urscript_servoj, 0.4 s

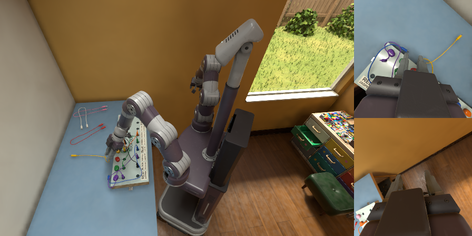R joints 62 -13 31 122 1 7 13, 235 -519 258, 26 -48 -84, -95 -28 -13, 60. L joints -12 29 11 113 -67 38 135, 469 228 162, 25 52 -81, 90 -43 0, 25. Torso joints 671. Base. Camera -90 579 1043, 28 -65 -70, -90 -43 5
servoj([1.0857, -0.2245, 0.5338, 2.1228, 0.0158, 0.1299, 0.2262]) # right
rq_move(91) # right
servoj([-0.2110, 0.5134, 0.1867, 1.9765, -1.1630, 0.6610, 2.3510]) # left
rq_move(187) # left
set_torso([0.671])
set_base([0.000, 0.000, 0.0000])

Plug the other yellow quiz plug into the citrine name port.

servoj([1.0874, -0.2307, 0.5345, 2.1271, 0.0338, 0.1290, 0.2070]) # right
servoj([-0.2106, 0.5089, 0.1885, 1.9811, -1.1668, 0.6604, 2.3557]) # left
set_base([0.020, -0.020, 0.0905])
